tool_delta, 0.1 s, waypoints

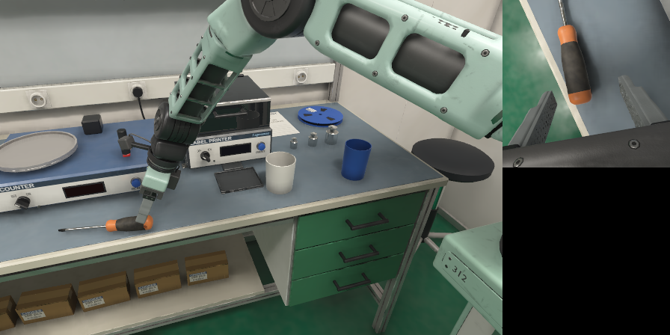R -239 475 590, -42 91 -3, -6 0 100, 72. Camera 1332, 0 53 85, 100 -1 0

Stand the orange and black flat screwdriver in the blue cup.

R511492515499500501500
